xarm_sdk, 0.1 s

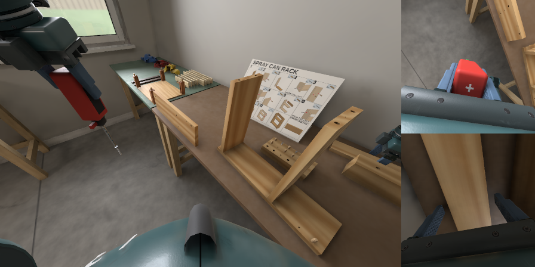R 440 -696 23, 0 -1 -100, -70 72 -1, 99. L 385 253 334, 26 -1 -96, 0 -100 1, 42. Base. Head 0 42. Camera 113 0 461, 74 0 -67, 0 -100 0
right.set_servo_cartesian([439.7, -695.9, 22.8, -179.6, -0.4, -135.6])
right.set_gripper_position(767)
left.set_servo_cartesian([385.3, 252.8, 334.1, 179.6, -15.3, 0.0])
left.set_gripper_position(323)
base.move(0.0, 0.0, 0.0)
head.move(-0.1, 42.1)

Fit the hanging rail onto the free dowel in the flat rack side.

right.set_servo_cartesian([438.7, -695.9, 18.8, -179.6, -0.4, -135.6])
left.set_servo_cartesian([385.1, 252.7, 334.8, 179.6, -15.3, 0.0])
left.set_gripper_position(246)
